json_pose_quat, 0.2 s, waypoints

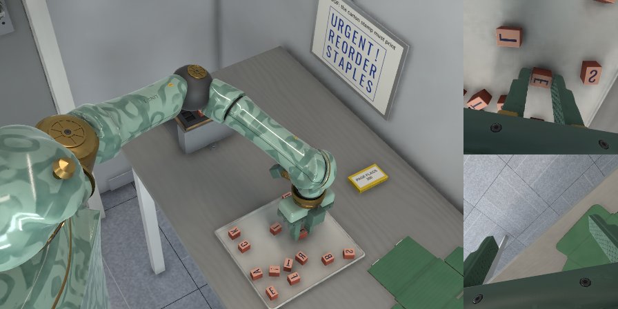R 468 -228 262, 0 0 -100, 0 100 0, 110. L 508 331 25, 0 -1 -100, 85 53 -1, 27. Base. Camera 365 -373 1066, -1 66 -75, 100 2 0
{"right": {"position": [0.468, -0.228, 0.262], "rotation": [0.001, 0.000, -1.000, 0.000], "gripper": 0.110}, "left": {"position": [0.508, 0.331, 0.025], "rotation": [0.003, 0.483, 0.876, -0.004], "gripper": 0.027}, "base": [0.000, 0.000, 0.000]}

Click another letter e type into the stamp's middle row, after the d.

{"right": {"position": [0.467, -0.227, 0.262]}, "left": {"gripper": 0.000}}
